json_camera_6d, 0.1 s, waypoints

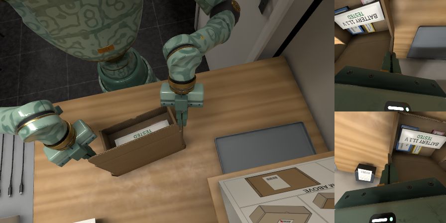R -219 126 587, 21 51 83, 73 -65 22, 2. L 44 29 605, 5 76 65, 99 3 -11, 3. Base. Camera 1578, -6 -33 -94
{"right": {"position": [-0.219, 0.126, 0.587], "rotation": [-0.655, -0.560, 0.507, 0.727, -0.651, 0.219], "gripper": 0.002}, "left": {"position": [0.044, 0.029, 0.605], "rotation": [0.108, -0.652, 0.751, 0.993, 0.034, -0.113], "gripper": 0.003}, "base": [0.000, 0.000, 0.000]}

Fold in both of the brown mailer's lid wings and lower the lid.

{"right": {"position": [-0.216, 0.123, 0.589], "rotation": [-0.601, -0.609, 0.518, 0.776, -0.601, 0.193], "gripper": 0.000}, "left": {"position": [0.039, 0.029, 0.605], "rotation": [0.045, -0.610, 0.791, 0.997, -0.027, -0.078], "gripper": 0.000}, "base": [0.000, 0.000, -0.001]}
